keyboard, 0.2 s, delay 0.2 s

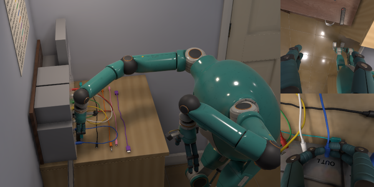R -313 1267 1472, -16 97 16, 25 20 -95, 8, tips 0 -13 128, 12 12 130, -12 12 130. L 155 1043 1064, 0 100 0, -32 0 95, 126, tips 0 75 145, 12 -74 147, -12 -74 147. Base. Camera 1305, -1 58 81, 100 1 0

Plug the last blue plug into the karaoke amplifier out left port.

R> d30 r10 w14 k1 e4 z14 thumb 0 -2 0 index 0 2 0 middle 0 2 0
